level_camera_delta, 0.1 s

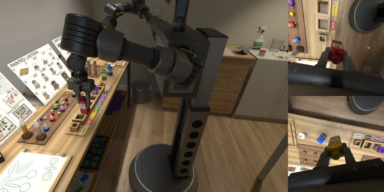R -222 443 1286, 0 100 0, 30 0 -96, 35. L -264 490 690, 1 100 -1, 98 -1 -21, 35. Base. Camera 668, 3 54 84, 100 -5 0

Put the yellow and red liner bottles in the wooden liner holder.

R500499500500500500489 L467533539501493501488 B500500500
